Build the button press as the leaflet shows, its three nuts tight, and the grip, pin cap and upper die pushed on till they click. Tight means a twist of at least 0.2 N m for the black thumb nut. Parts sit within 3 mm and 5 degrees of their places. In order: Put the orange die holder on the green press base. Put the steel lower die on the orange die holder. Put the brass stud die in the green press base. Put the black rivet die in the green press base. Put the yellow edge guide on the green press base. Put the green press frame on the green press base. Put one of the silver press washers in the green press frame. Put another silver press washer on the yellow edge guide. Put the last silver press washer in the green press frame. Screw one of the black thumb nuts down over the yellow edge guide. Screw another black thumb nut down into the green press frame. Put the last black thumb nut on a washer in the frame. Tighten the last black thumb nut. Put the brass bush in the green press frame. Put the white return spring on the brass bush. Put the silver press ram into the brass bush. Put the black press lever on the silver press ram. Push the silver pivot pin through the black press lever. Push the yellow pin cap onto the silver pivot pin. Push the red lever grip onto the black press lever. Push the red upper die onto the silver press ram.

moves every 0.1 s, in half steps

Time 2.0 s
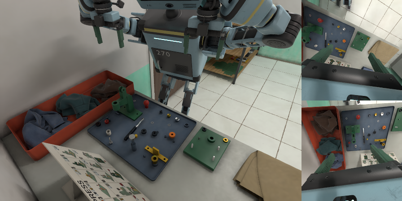C539 R453567428501600500587499451110e418547487 L544572399500600501587500451110e612551402

L491530495500502500460e508496504
L484552490500504500460e506510498
L479574486500504500460
L475588484500504500469
L473592483498504501500
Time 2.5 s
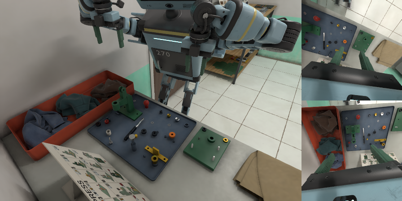C539 R453567428501600500587499452110e418547487 L538590396501600501586500448046e612556400

L473594483498504501500
L472594484498504501500e489534486
L472594484500506500500e487530487
L472596484500506500500
L473594483500504503500
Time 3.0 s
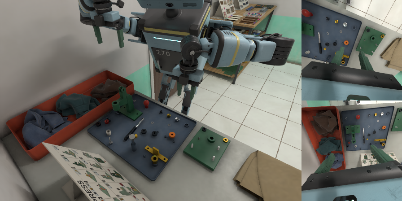C539 R453567428501600500587499452110e418547487 L531617391501600500583500444046e608566396

L475590484500504503500
L475590484498504501500
L472594484498504501500
L471594482500504500500
L473596483500506500500
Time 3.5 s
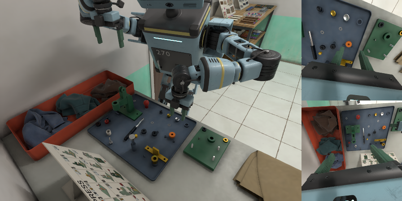C539 R453567428501600500587499451110e418547487 L523644387500600501581500441046e601579392

L475588484
L479580486498504501500
L484558490
L488536494
L493518495e492504499
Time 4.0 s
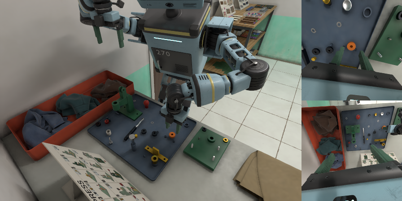C539 R453567428501600500587499452110e418547487 L519661384500600500579500439046e594588392

L499506498e499494498
hold
hold
hold
hold
L500506500
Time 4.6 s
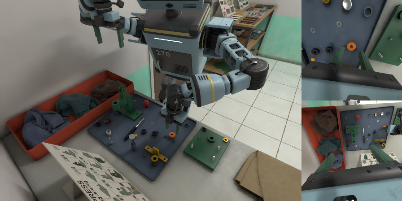C539 R453567428501600500587499452110e418547487 L519661384500600500579500439046e594588391

L500512500500502500500
L498522501
L498530501500500497500
L498534501500500497500
L498532501
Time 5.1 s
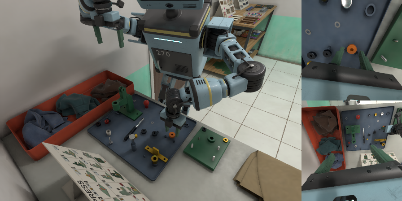C539 R453567428501600500587499452110e418547487 L519667384501600500578499438046e592591392

L500524500
L500514500
L500506500
hold
hold
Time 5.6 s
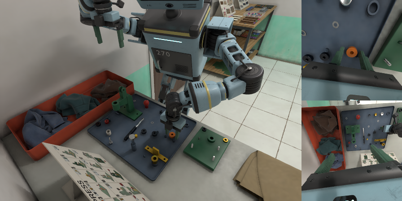C539 R453567428501600500587499452110e418547487 L519671384501600500578499438046e592593392

L500500500500500500460
L500500500500500500460
L500500500500500500460
L500498500500500500469
hold
hold
L500500500
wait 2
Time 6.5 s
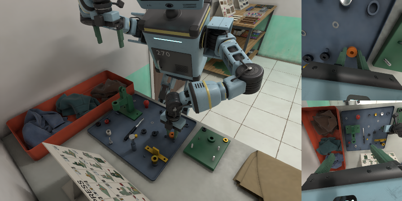C539 R453567428501600500587499452110e418547487 L519671384501600500578499438030e592593392

L500490500
L502480499
L513468497
L532462495
L560464488500502500500
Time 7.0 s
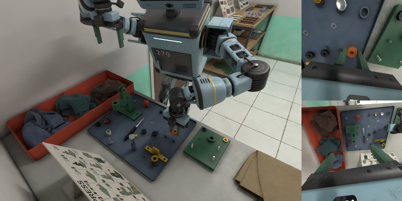C539 R453567428501600500587499452110e418547487 L524664383501600500578499438030e596590392

L583472482e580480513
L596478479501502502500e590478520
L601480479
R500500500 L603480479502502499500
L598478478500504500500
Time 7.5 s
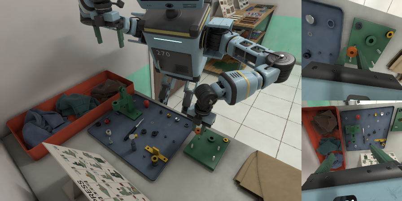C539 R453567428501600500587499452110e418547487 L551657378500600500577500436030e621586399

L589486480
L574496484
L547506491
L519510495
L506506498
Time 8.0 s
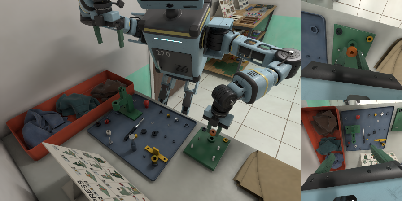C539 R453567428501600500587499451110e418547487 L565657375500600500576500435030e634586406

hold
hold
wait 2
L501502502502502499500
L502502503
L501502504502500499500
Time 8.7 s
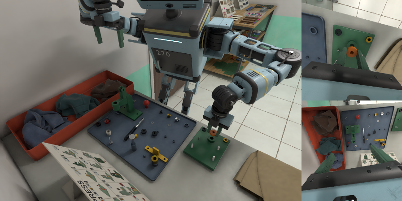C539 R453567428501600500587499451110e418547487 L565658375501600501576500435030e634586406

L502504503
L501508502
L500508500
L500510500
L500510500e495496497
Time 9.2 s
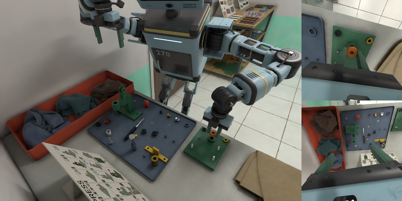C539 R453567428501600500587499452110e418547487 L566660376501600501576500435030e634586406

L500510500
L499508498
L500508500
L498508501
L498510501
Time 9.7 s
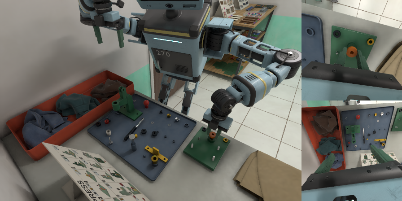C539 R453567428501600500587499452110e418547487 L565662376501600501576500435030e633586406

L500510500
L500510500
L500510500
L500510500
L500510500
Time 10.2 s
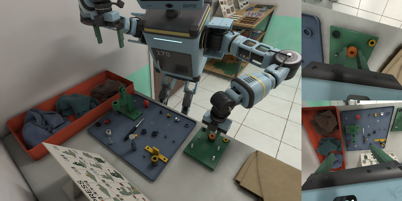C539 R453567428501600500587499452110e418547487 L565665376501600501576500435030e633587405

L500510500
L500506500
L500502500
hold
hold
L500500500500500500515
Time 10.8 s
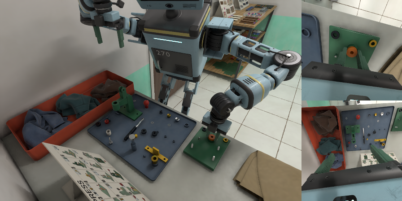C539 R453567428501600500587499452110e418547487 L565667376501600501576500435030e632588405

L500500500500500500514
hold
hold
L500496500
L500488500
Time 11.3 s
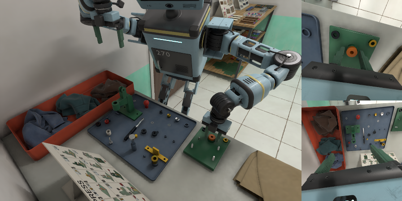C539 R453567428501600500587499452110e418547487 L565666376501600501576500435044e632588405

L495478504
L489468512
L476472527499500498494
L455490546499498498500
L436504564e457500475
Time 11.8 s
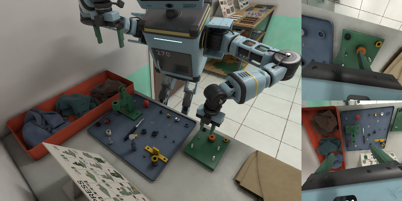C539 R453567428501600500587499451110e418547487 L558661384501600500577499436038e630587404

L426510574502498499500
L423512577500496500500
L427514576
L428514573500498500500e425514473
L429514572e419512475
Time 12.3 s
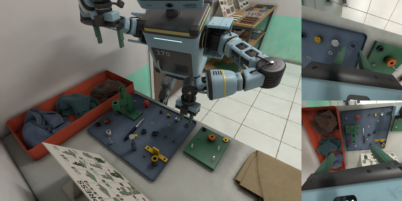C539 R453567428501600500587499452110e418547487 L536664404502600500578499438038e612590396

L442510559500498500500e428514483
L460508542e451510490
L477504523
L492502509
hold
